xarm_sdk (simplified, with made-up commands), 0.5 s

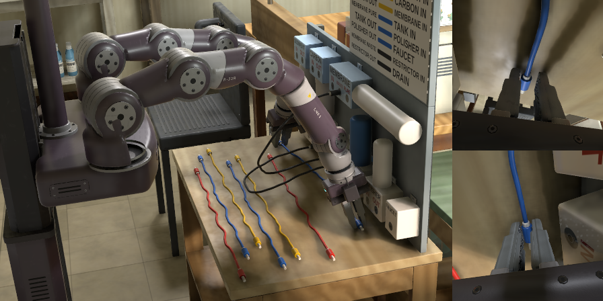R 606 -114 17, 28 -6 -96, 96 -4 28, 14. L 571 414 17, -6 40 -91, -99 -16 0, 22. Base. Camera 7 -1563 903, 18 90 -40, 97 -22 -6
right.set_servo_cartesian([606.0, -113.5, 17.1, 163.5, 2.9, 87.0])
right.set_gripper_position(126)
left.set_servo_cartesian([571.2, 414.3, 16.7, -179.7, 23.9, -80.8])
left.set_gripper_position(197)
base.move(0.0, 0.0, 0.0)

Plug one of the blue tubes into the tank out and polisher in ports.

right.set_servo_cartesian([583.9, -108.2, 15.2, 172.4, 15.1, 85.7])
right.set_gripper_position(129)
left.set_servo_cartesian([571.0, 414.1, 15.3, -179.8, 23.8, -80.8])
